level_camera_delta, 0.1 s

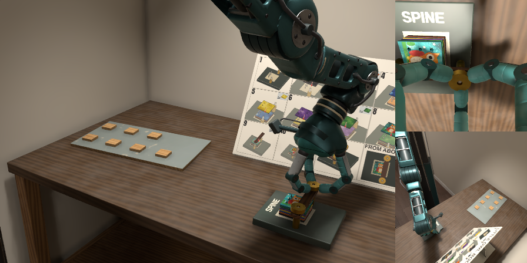R 240 430 723, 0 100 -2, 87 1 50, 21, tips 0 -20 136, 15 9 135, -16 9 136. Base. Camera 1330, 1 39 92, 100 -2 0

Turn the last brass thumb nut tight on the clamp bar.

R499500498501556501485t500504498i494496496m507496495 B500500500
